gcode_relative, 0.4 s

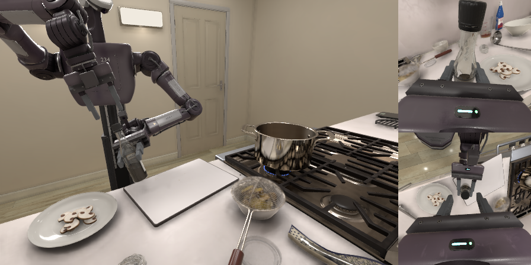R 533 75 266, -5 29 -96, -9 95 29, 56. L 575 119 126, 99 -5 -16, -10 -94 -32, 45. Camera 1143 174 384, -91 25 -32, 27 96 -2

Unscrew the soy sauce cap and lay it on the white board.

T1 G91 G1 X5.9 Y11.2 Z-33.5 A0.1 B-0.4 C0.0 S44.3
T2 G91 G1 X0.0 Y0.0 Z0.0 A0.0 B0.0 C0.0 S35.6
